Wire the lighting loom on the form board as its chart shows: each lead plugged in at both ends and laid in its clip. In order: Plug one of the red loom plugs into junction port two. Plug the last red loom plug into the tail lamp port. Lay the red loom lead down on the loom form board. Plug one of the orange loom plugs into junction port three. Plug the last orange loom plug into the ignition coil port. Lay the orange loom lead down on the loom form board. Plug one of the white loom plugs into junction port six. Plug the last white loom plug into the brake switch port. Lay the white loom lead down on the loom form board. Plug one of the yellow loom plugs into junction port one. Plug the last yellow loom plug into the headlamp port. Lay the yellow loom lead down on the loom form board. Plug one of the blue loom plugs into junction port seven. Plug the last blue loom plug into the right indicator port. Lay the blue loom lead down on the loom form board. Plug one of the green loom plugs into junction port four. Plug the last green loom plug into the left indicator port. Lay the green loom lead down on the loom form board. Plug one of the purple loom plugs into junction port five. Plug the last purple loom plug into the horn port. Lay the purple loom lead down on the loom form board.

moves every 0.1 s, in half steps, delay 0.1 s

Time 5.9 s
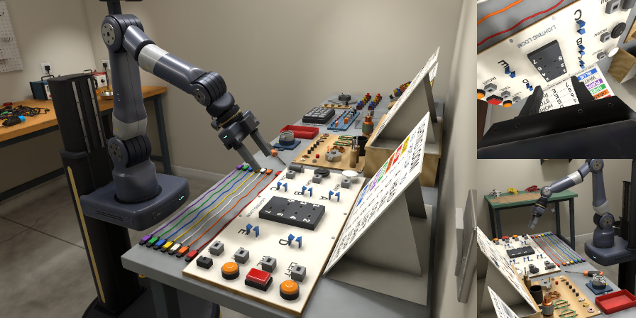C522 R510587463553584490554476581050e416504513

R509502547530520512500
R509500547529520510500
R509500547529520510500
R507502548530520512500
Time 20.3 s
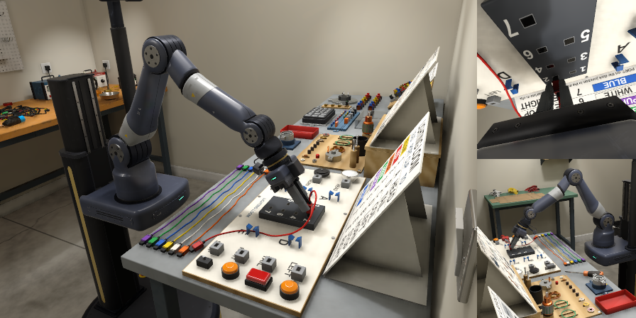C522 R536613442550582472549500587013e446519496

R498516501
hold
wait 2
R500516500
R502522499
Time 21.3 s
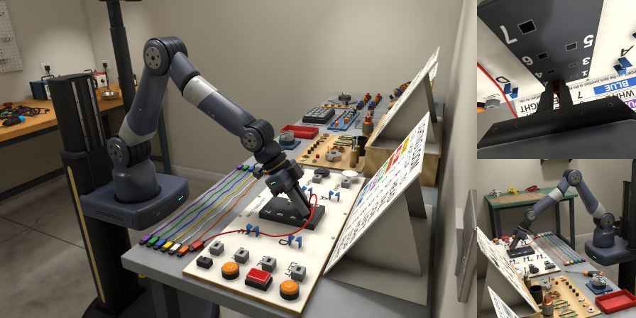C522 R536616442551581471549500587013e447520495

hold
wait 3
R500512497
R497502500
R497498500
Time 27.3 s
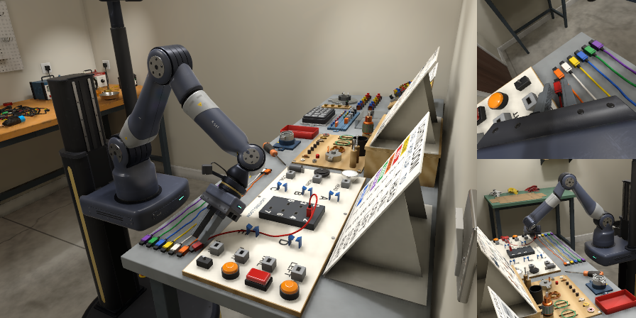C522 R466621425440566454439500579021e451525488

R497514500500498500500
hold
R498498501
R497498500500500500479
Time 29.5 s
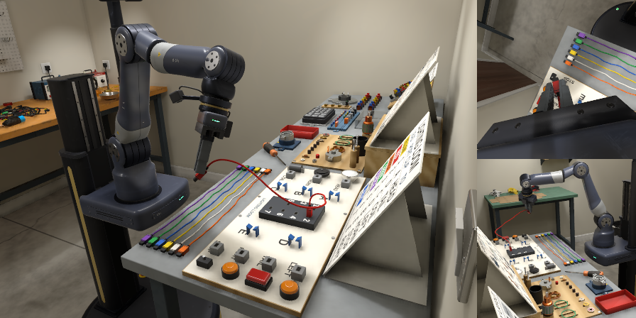C522 R473573422473593474478520595013e429510497

R552458466502520470500
R562474456502520470500
R570486450502520470500
R570502450501520469500
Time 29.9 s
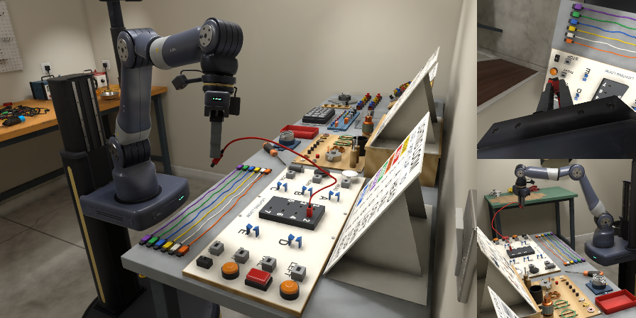C522 R486564414493598479500521598013e434516487

R562516456501520469500
R551532465501520469500
R542546472501518469500
R531562481502518468500
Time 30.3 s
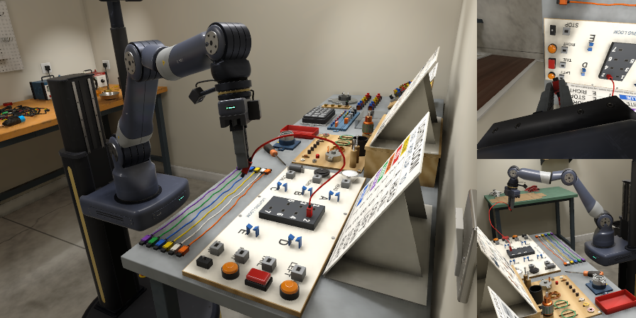C522 R498567405510597480517518597013e438521481

R520576487502520468500
R512586493501520469500
R510590497501520469500
R509588498502520470500
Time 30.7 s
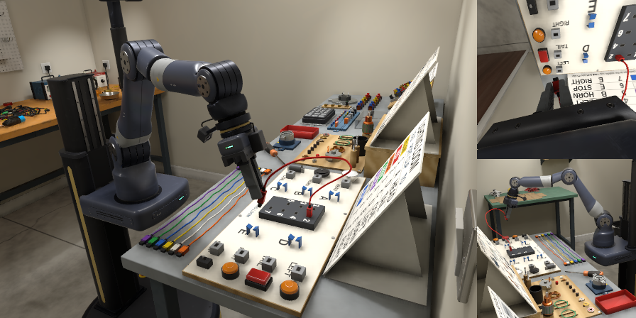C522 R504586401532592478536509593013e434519481

R508586497502518473500
R505580496501512479500
R502568499500508487500
R501552502
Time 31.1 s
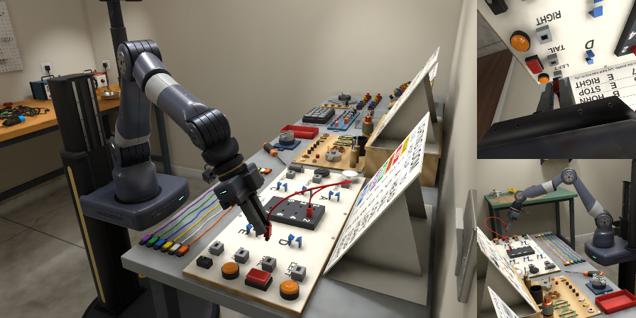C522 R506602400545586476547501588013e434520479

R500538503
R498518501
R498504501
hold
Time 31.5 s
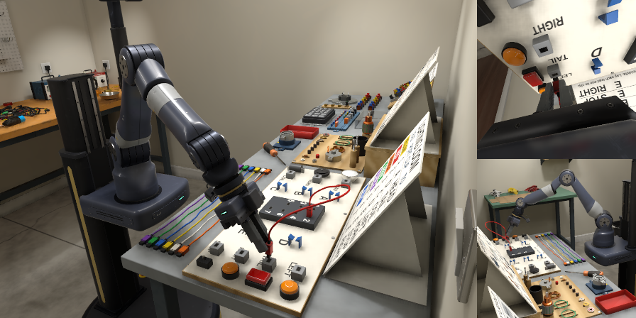C522 R506611400546585475549500587013e435522477

hold
hold
hold
hold
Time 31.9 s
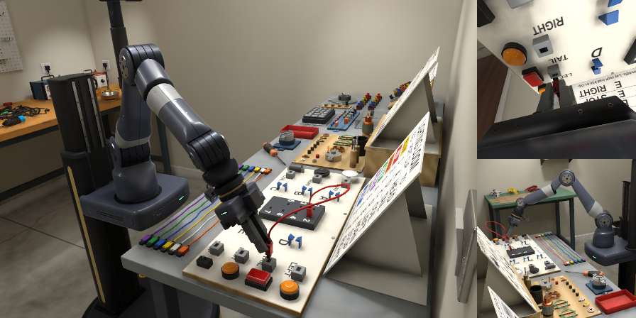C522 R506611400546585475549500587013e435523477

R497504502
R497510502502500499500
R498514501
R498514501
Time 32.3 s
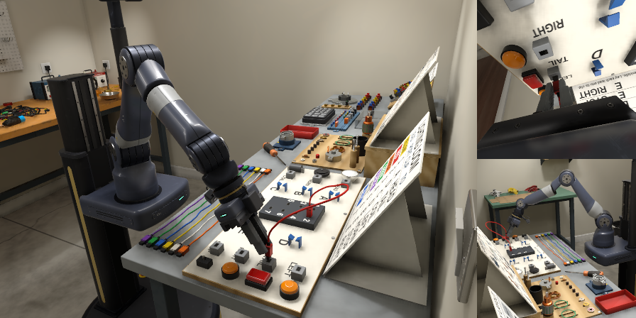C522 R506612400546585475549499587013e435523476

R498514501
R498516501
R500516500
hold
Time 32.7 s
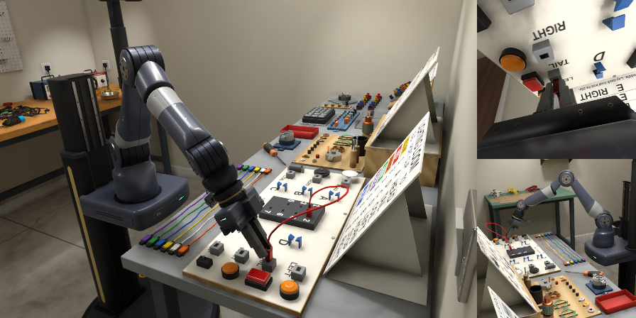C522 R506614400547585475549499587013e436523476

hold
R500518500
R503522500
R503528500
R504528499
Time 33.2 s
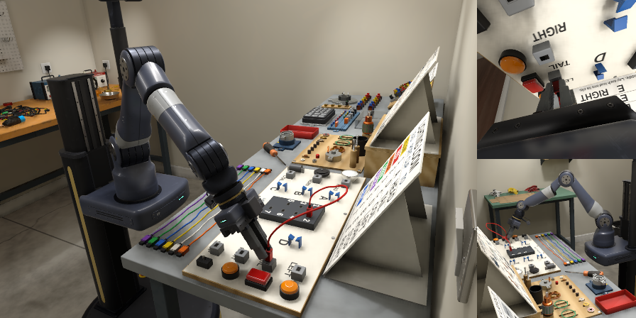C522 R506615400547585475549499587013e436524475

R504526499
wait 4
R504524499
R503514500
R500504500
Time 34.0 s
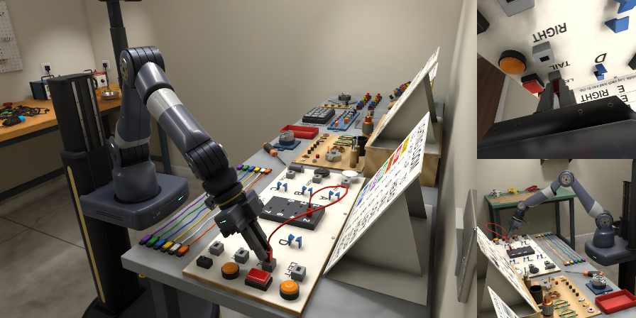C522 R506615400547584474549500587013e436524475

R498500501
R498498501
hold
hold
R498498501500500500510
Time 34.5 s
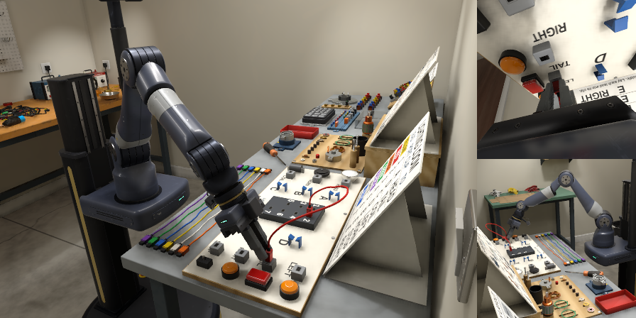C522 R506615400546585475549499587013e436524475

hold
hold
hold
R492482506
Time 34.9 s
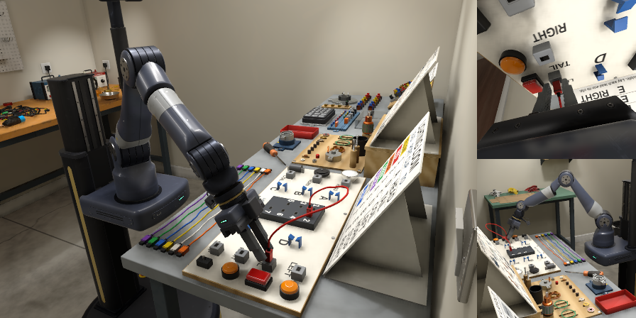C522 R506615400546585475549499587023e436524475

R479456512
R469430519497496502536
R467418526491486507500
R474422528487480513500
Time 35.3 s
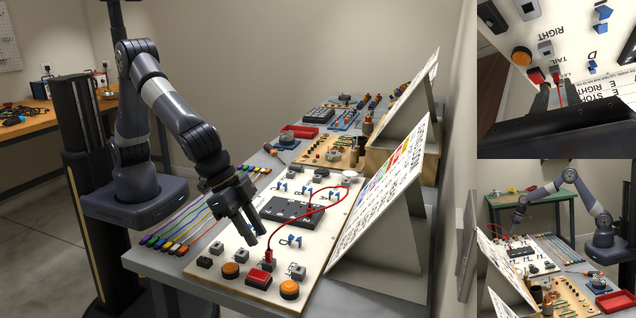C522 R501602404545585474545503589041e430517483

R483436526484476515500
R489448524481472518500
R492452522481472518500
R495452522481472518500
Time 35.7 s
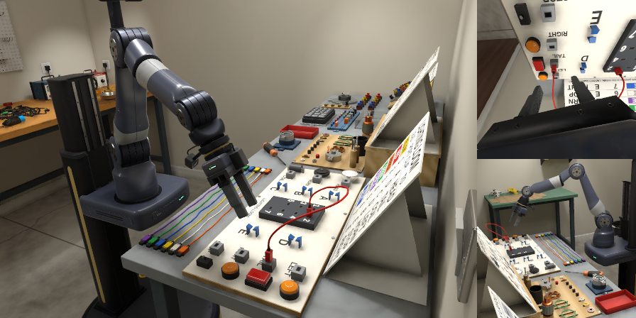C522 R498591409541587471528518594059e427513489

R496452521482472516500
R499452521482472516540
R499454521481474518540
R503452523480472516540
